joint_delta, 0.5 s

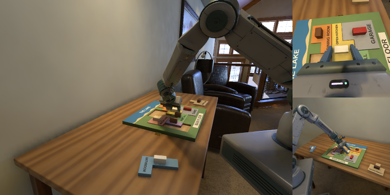R joints -72 49 -34 106 140 -34 122, 528 268 40, 57 -44 -69, -61 -79 -1, 55. Torso joints 479. Camera -272 588 347, 94 -18 -27, -19 -98 1

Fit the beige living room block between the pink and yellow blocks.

R526432492515482480451480
